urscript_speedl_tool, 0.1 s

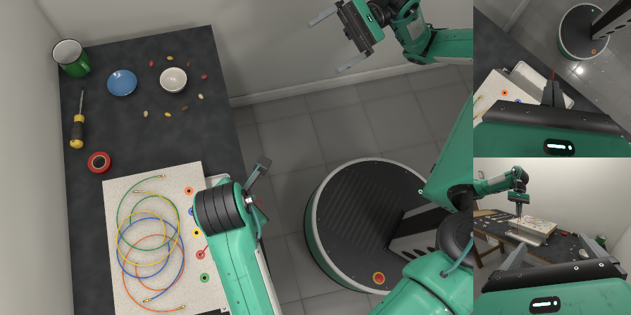R 204 672 496, -83 7 -55, -54 -34 77, 110. L 25 737 142, 23 95 20, 67 -1 -75, 1. Camera 1746, 0 95 32, 100 0 0

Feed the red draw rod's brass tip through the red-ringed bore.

speedl(in_tool([0.000, 0.000, 0.000, 0.00, 0.00, 0.00]), a=5) # right
rq_move(0) # right
speedl(in_tool([0.000, 0.000, 0.000, 0.00, 0.00, 0.00]), a=5) # left
rq_move(255) # left
